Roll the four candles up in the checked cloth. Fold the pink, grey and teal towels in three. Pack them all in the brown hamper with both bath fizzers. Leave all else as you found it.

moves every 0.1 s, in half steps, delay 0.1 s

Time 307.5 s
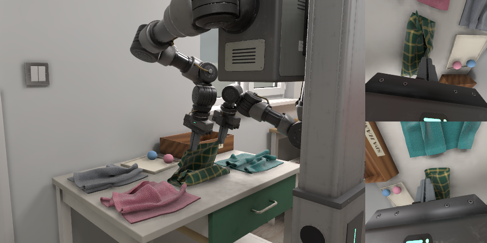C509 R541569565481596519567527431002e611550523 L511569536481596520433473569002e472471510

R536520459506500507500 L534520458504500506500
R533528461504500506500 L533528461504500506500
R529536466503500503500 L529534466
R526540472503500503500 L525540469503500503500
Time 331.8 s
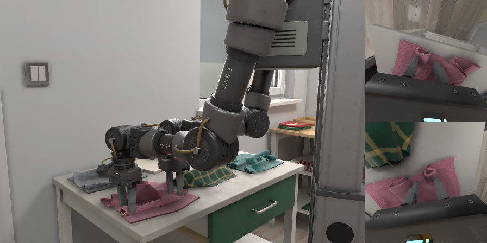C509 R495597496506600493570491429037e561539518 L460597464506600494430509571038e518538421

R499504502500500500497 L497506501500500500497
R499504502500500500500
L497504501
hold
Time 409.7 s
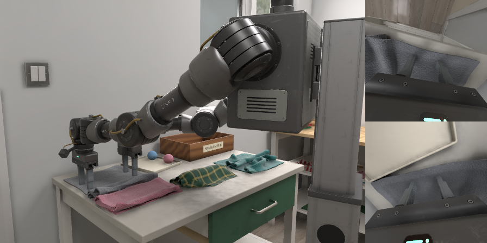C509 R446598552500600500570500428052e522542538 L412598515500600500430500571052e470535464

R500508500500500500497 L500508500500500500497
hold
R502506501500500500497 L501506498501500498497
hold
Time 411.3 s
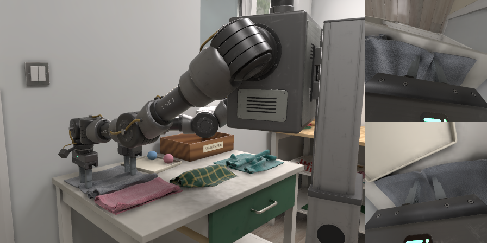C509 R446598551499600500570501428032e522543537 L412598515500600501430500571032e470535464

hold
hold
hold
R500508500499500497497 L500506500498500499497
hold
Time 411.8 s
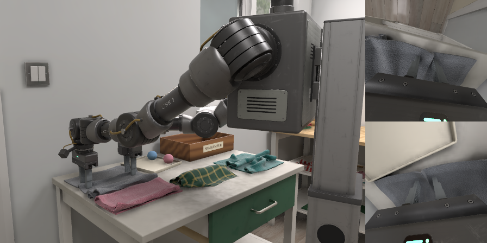C509 R446598551499600500570500428032e522543537 L412598515500600501430500571032e470535464

L500508500500500500497
R502506501500500500497
L501506498500500500497
R502508501500500500497
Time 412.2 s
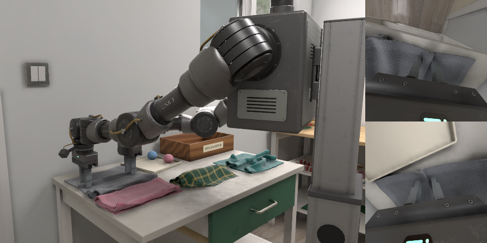C509 R446598551500600500570500428027e522542537 L412598515500600500430500571024e470535464

L501508498498500499497
R502508501500500500497
L500506500501500498497
R499508502499500497497
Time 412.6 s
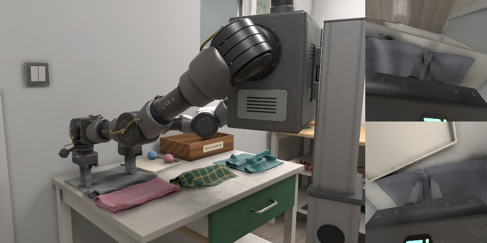C509 R446598551499600500570501428022e522543537 L412598515500600500430500571019e470535464

L500508500500500500497
R500508500500500500497
hold
hold
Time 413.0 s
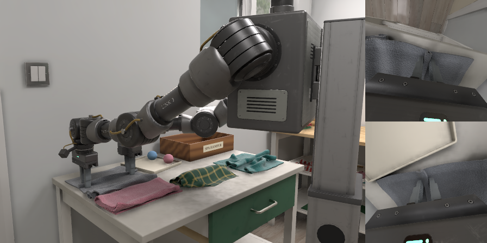C509 R446598551500600500570500428018e522542538 L412598515500600500430500571017e470535464

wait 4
R502506501499500497496 L500506500500500500496
hold
R502504501498500499505 L501504498499500497496
R502502501500500500505 L501502498499500497496
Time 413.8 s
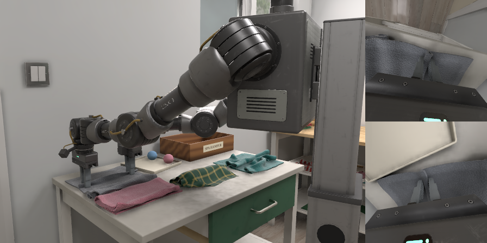C509 R446598551500600500570500428014e522542538 L412598515500600500430500571014e470535464

R501502503500500500505
R501502503501500498505 L500502500
hold
R500502500500500500505 L500502500500500500497
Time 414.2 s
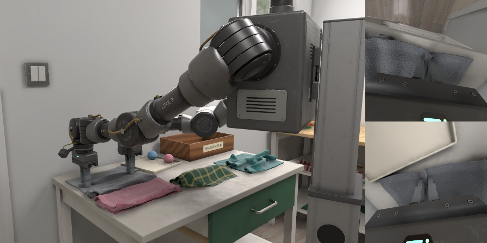C509 R446598552501600500570500428011e522543538 L412598515501600500430500571012e469534464

L500502500500500500497
L501502498500500500497
hold
L500502500500500500497
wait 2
R500502500500500500490 L500502500500500500494
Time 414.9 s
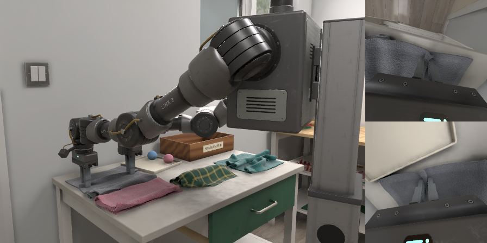C509 R446598552500600500570500428011e522543538 L412598515501600500430500571012e470535464

L500502500500500500494
L500502500500500500495
L500502500500500500495
L500502500500500500495
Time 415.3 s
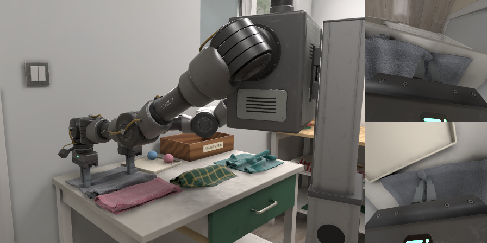C509 R446598552500600500570500428006e522543538 L412598515501600500430500571010e470535464

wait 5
R500496500 L500494500
R500486500501498503500 L500486500501502503500
R500472500503498508500 L499472502504502506500
R503458499504500512500 L497458501509500510500
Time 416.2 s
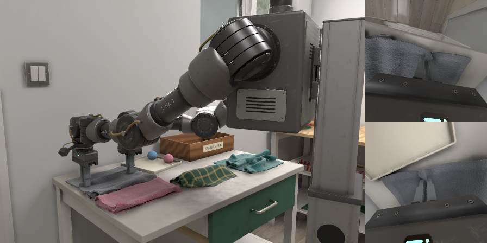C509 R446596552499600500570501429006e523543538 L412596515499600501430499572010e470536463

R501442498504500521500 L497442503514500514500
R501432498506498528500 L497432501517500516500
R498422499508496533500 L497422503520500519500
R498414499509496536500 L495416502521500522500
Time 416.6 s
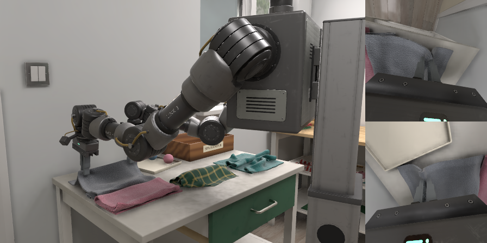C509 R446584551483598504570515430005e529550538 L412584515489599511431485571010e475543461

R498410499512496535500 L496410500523500522500
R498410499511496532500 L497408501521500522500
R498408499511494532500 L497408503521500522500
R500408500511494530500 L496410505520500521500
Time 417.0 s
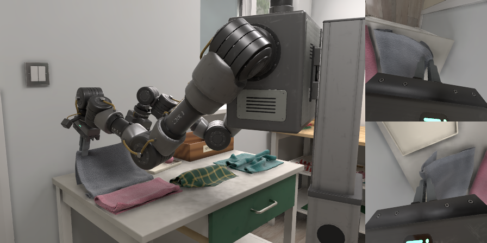C509 R446565551459591510565537434005e534555540 L411565516474593527435463567010e480548460

R499412502511494526500 L497412503519500518500
R497414501513496522500 L497414501517500516500
R497420501511496520500 L497420501516500515500
R499424502510496517500 L497424501514500514500
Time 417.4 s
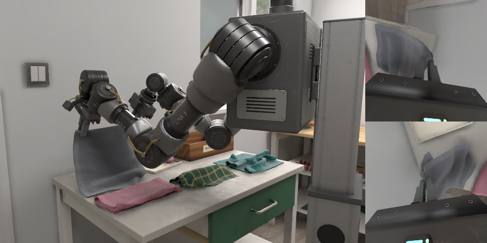C509 R446547551443581515560553440005e535555543 L410547516463584538441446560010e483548463

R500426500511498515500e487480527 L497426501512500513500
R500430500509498515500e486478529 L497430501511500511500
R499446502506498511500e488482519 L499446502510500508500
R499462502504498506500e490488509 L500464500506500507500
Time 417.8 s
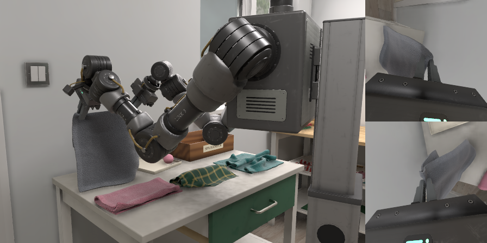C509 R446532551434573519555563445005e532551548 L410532516456577545446437556010e482545466

R500480500503500503500e495494507 L500480500
hold
R500500500
hold
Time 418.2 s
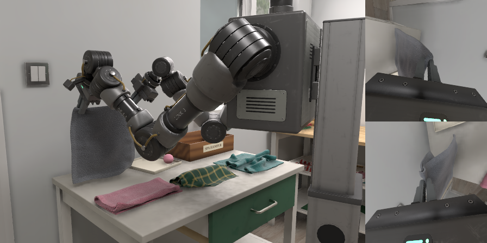C509 R446529551433571520553565446005e531549549 L410528517454575547448434554010e482544468

hold
hold
hold
hold
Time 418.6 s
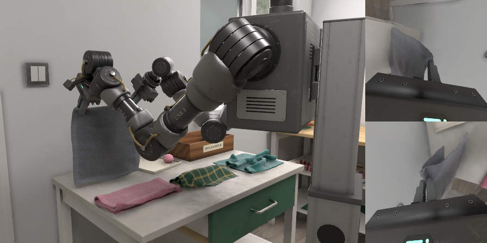C509 R445529551433572520553565446005e531549549 L410528517454575547448434554010e482544468

hold
hold
hold
hold
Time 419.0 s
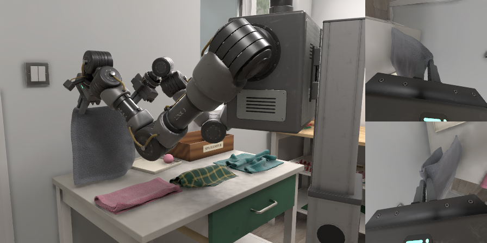C509 R445529551433572520553565446005e531549549 L410529517454575547448434554010e482544468

hold
hold
hold
hold
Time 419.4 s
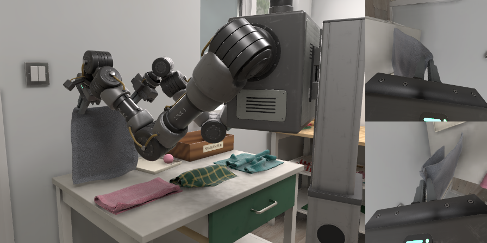C509 R445529551433572520553565446005e531549549 L410529517454575547448434554010e482544468

hold
hold
hold
hold
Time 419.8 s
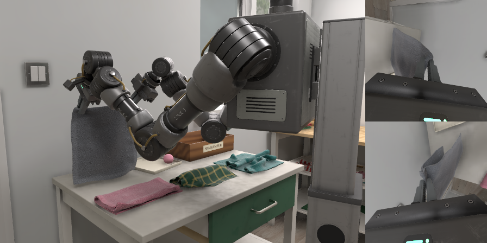C509 R445529551433572520553565446005e531549549 L410529517454575547448434554010e482544468

hold
hold
hold
hold
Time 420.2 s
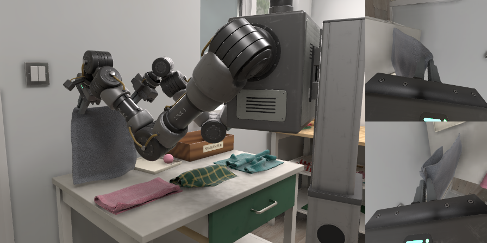C509 R445529551433572520553565446005e531549549 L410529517454575547448434554010e482544468

hold
hold
hold
hold
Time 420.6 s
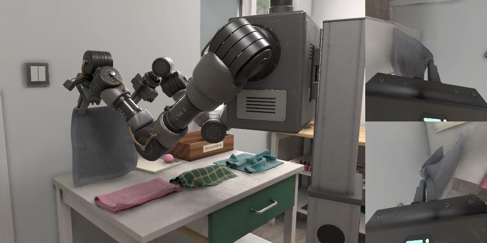C509 R445529551433572520553565446005e531549549 L410529517454575547448434554010e482544468

hold
hold
hold
hold
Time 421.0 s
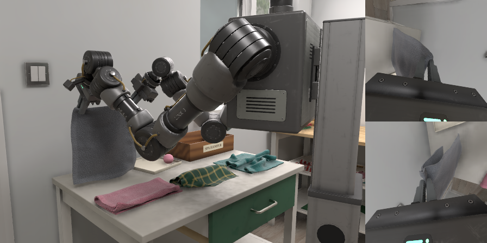C509 R445529551433572520553565446005e531549549 L410529517454575547448434554010e482544468

hold
hold
hold
hold
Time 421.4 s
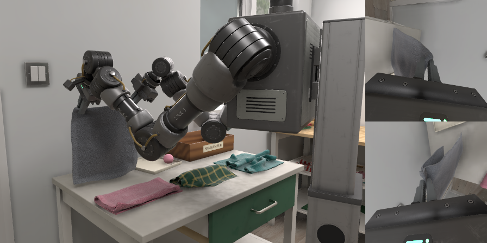C509 R445529551433572520553565446005e531549549 L410529517454575547448434554010e482544468

hold
hold
hold
hold
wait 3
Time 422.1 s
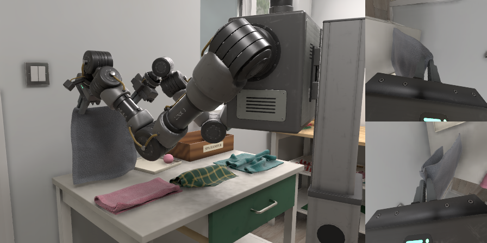C509 R445529551433572520553565446005e531549549 L410529517454575547448434554010e482544468

hold
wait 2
R500504500 L501506498499498497500
R500512500 L501514498
R503518497497500501500 L504520495499500497500
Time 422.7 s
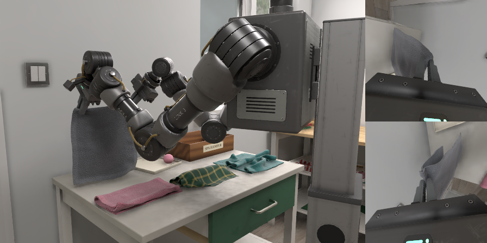C509 R445529551433571520553565446005e531549549 L410529516454576546447435554010e482544467

R508522490497498503500 L507522492
R518522481496496505500 L518522481
R528520474495492507500 L526522472
R532522470493492506500 L531522467
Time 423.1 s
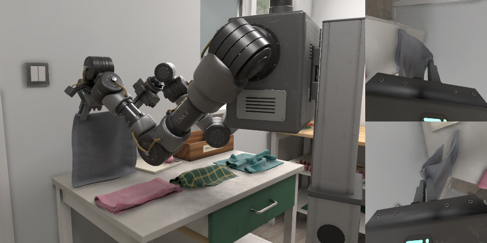C509 R448534549431571517553565446005e535553547 L412534514455577546446436555010e485547466

R532524468493492506500 L530524469e528532483
R530530469494494504500 L530530469498498499500e525534476
R529532471494494504500 L529532471e523534470
R529534471492494503500 L527536470497500497500e523532470
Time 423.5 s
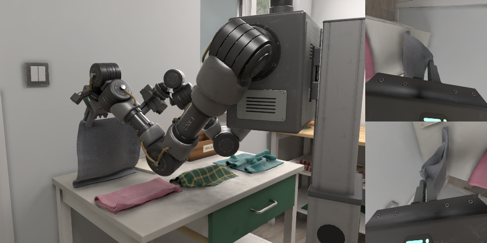C509 R454539542428569510554564445005e542561540 L419540508455577545446436555010e491554463

R529536471493494501500 L527536470e521530470
R528536473493496501500 L527536470497500497500e523530470
R528538474496498500500 L526538472495500496500e522528468
R528538474494500498500 L526538474495500496500e520526467
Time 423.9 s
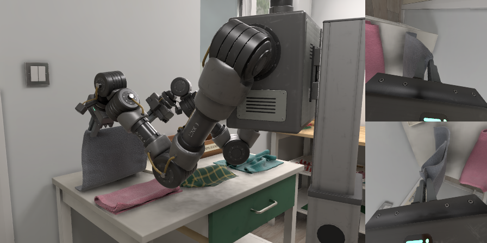C509 R460547536427568503555562444005e550567533 L424547502457579544445438556010e496560457

R528538474495500496500 L528538473493500495500e521524470
R528538473493500495500 L526540472494500493500e523522475
R528540473492500493500 L526540472492500493500e523518479
R528540473490500492500 L526540472492500493500e522518479
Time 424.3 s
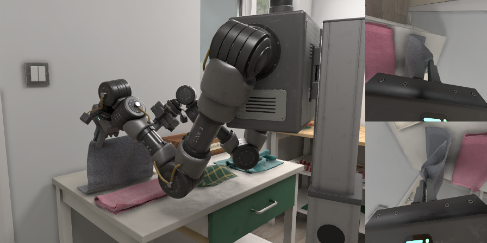C509 R465555531429570501557558442005e558571531 L430555496460582541442443558010e501565451

R526538474493500491500 L524540473490500492500e519516480
R522532479495500491500 L520534478492500493500
R516524487494500493500 L515524484493500495500
R509514493 L507512492
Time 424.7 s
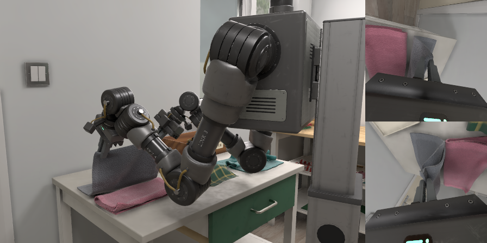C509 R470562526433574497560552439005e564573528 L435563491464586537440449561010e505569447

R503504497499500497500
R500500500
hold
hold
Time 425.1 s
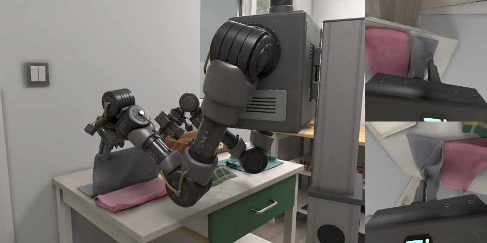C509 R471563525434575496561550438005e565574527 L435564491465586536440450562010e506569446

hold
hold
hold
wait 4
Re500500506
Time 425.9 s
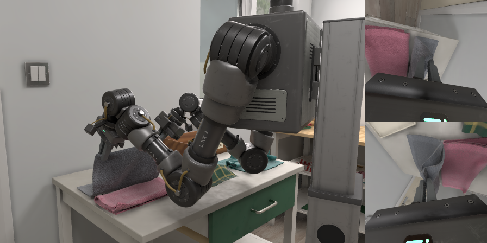C509 R471563525434575496561550438005e565574526 L435564491465586536440450562010e506569446

Re497498523
Re496498537
Re492496542
R503500499e492494540
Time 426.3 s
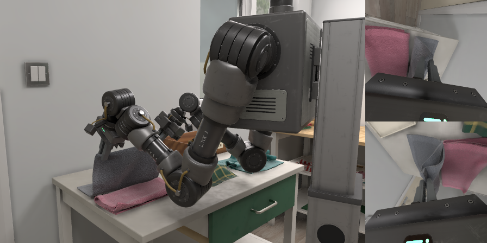C509 R471563525434575496560551438005e564574531 L435564491465586536440450562010e506569446

R507500494e498496527 L501500498499498497500
R513502490498500499500e504500512 L504502495
R518506483494500498500e508504501 L508506490497500497500
R520512482493500495500e512504496 L512512487495500496500
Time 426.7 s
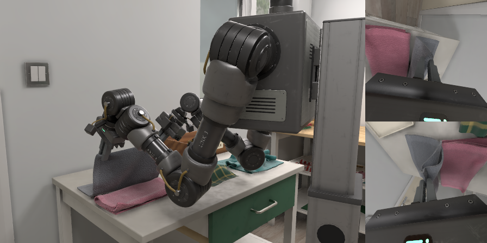C509 R472564524434575496561550438005e564573537 L436564490466587535438451562010e506569446

R518520481494500493500e518506488 L512520486493500495500
R515526484494500493500e517508479 L512526486493500495500
R506522496495500491500 L505524493492500493500
R495516507494502489500 L494516504491500490500
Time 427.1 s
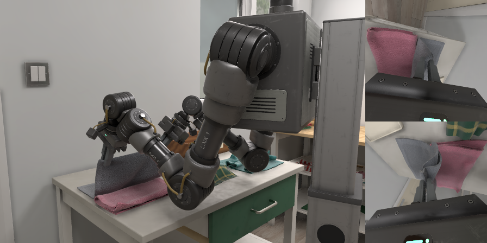C509 R475568521437577492563544436005e567574534 L438568487469590531437456564010e507570444

R482510519494502487500 L482510519491500490500
R474510526493504484500 L474508526489500489500
R474510528494504483500 L472510527487500488500
R474512526495504481500 L472512526487500488500
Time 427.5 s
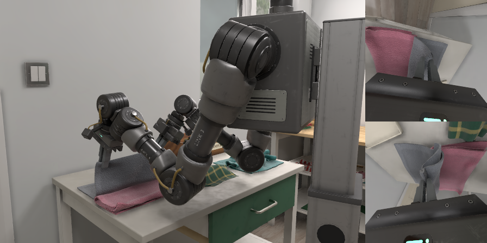C509 R472571524445583490565535433005e562573530 L435571491476594525434466567010e502568446

R476518527497504480500 L472518526489500489500
R475520529498504478500e453476515 L474520528489500489500
R475522529498504478500e454474518 L474522528489500489500
R474522528497504480500e456474512 L474522526489500491500
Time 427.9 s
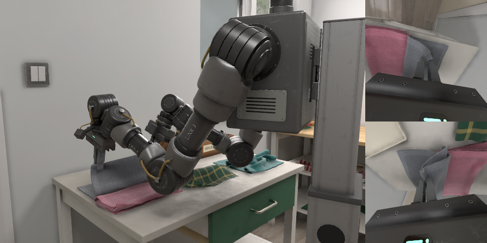C509 R466574530458590489568524431005e553569530 L429574497484597517431477569010e493563450

R474524526499502480500e458474509 L475524524489500491500
R475524524499502480500 L475524524490500492500
R477524525501502481500 L474524526490500492500
R479524526501502481500 L477524525492500493500
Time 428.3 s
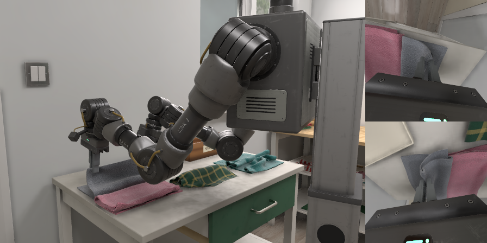C509 R461580535471595489569513429005e544563532 L424580502491599509430487570010e486557453

R481520520502502486500 L481520520494500493500
R487514512502502490500 L488514513
R496508505 L493506506498500499500
R499500502501500498500
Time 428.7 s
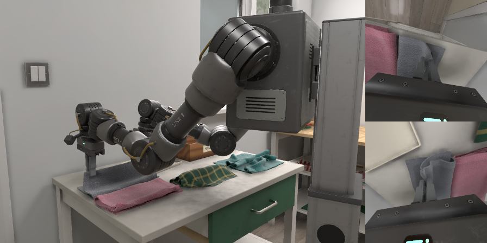C509 R457584539480597490570507428005e538559534 L420584506495600505430493571010e481552456

R502500501
hold
hold
hold
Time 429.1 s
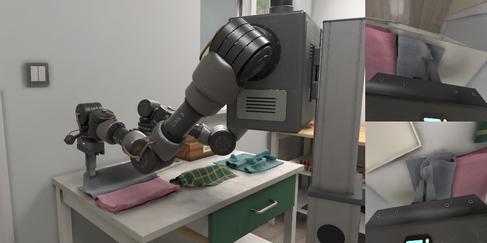C509 R457584539480598490570507429005e538558534 L420584506495600505430493571010e481551457

R497502503500500496500 L499504502499500497500
R493508508499500493500 L495508507497500497500
R488512513498500488500 L488512513496500494500
R484516517499500487500 L485516516494500493500
R482516519500500485500 L485518516494500493500
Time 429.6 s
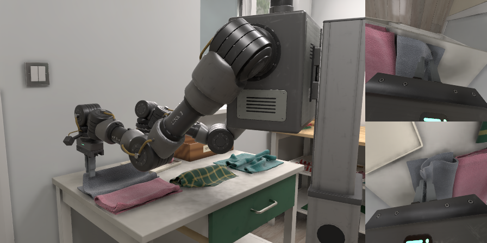C509 R456585541485598490570504428005e535556534 L419585507498600503430496571010e479549458

R482518519500500483500 L485518516493500495500
R482518519500500483500 L483516515495500496500
R482518519500500485500 L482516517495500496500
R482518517502498486500 L482518517495500496500
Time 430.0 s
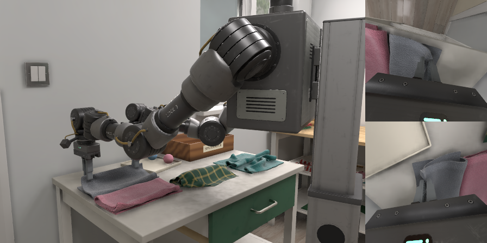C509 R452589545496599490570495429005e527549535 L416589510502600498430503571010e474541462

R484516517502498486500 L484516517497500497500
R486512514501500487500 L488514514
R489508511502500490500 L489508511498502499500
hold
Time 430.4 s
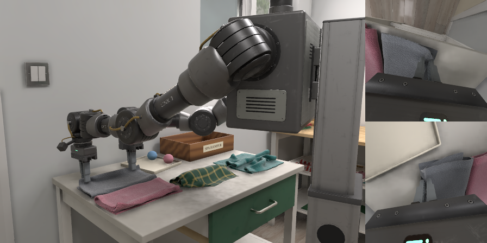C509 R449592548507599490569488429005e520539536 L413593514505600496430506571010e469532466

L499500504500500500500
L502500501
hold
hold
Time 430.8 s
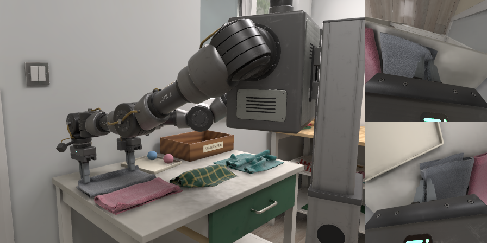C509 R448593549509599491569488429005e518537536 L412593515505600495430507571010e468528467

R500504500 L498504499
R499508502 L497508501
hold
R500502500
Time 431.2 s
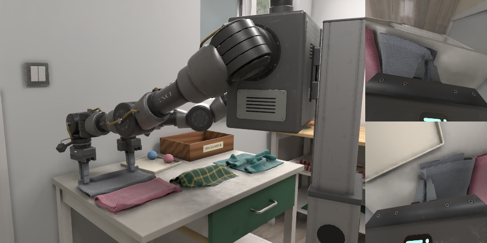C509 R448594549509599491569488429005e518536536 L412594515505600495430507571010e467527467

L500500500
hold
hold
R502500501500500500514 L500500500500500500512
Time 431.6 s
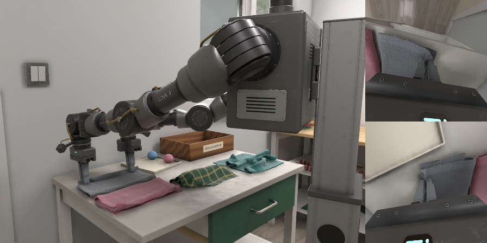C509 R448594549509599491569488429005e518536536 L411594515505600495430507571010e467527467

hold
hold
hold
hold
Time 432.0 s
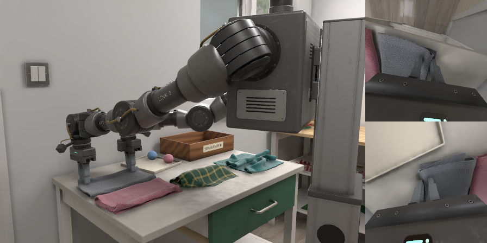C509 R448594549509599491569488429019e518537536 L411594515505600495430507571022e467527467

hold
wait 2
R497498501502500501500 L499498504503500503500
R494496504503500503500 L495498507504502506500
R491492507506500507500 L492496510508502507500
